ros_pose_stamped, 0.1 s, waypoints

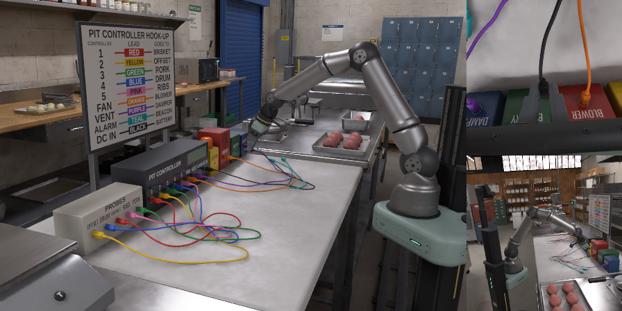R 381 -526 74, 31 -30 -90, 71 70 1, 12. Camera 1083 930 478, -38 -89 -26, -92 39 1
pose: {position: {x: 0.3809, y: -0.5257, z: 0.0742}, orientation: {x: 0.376, y: 0.900, z: -0.082, w: 0.204}}
gripper: {position: 0.0117}

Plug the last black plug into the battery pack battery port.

pose: {position: {x: 0.3790, y: -0.5709, z: 0.0582}, orientation: {x: 0.383, y: 0.897, z: -0.086, w: 0.206}}
gripper: {position: 0.0000}
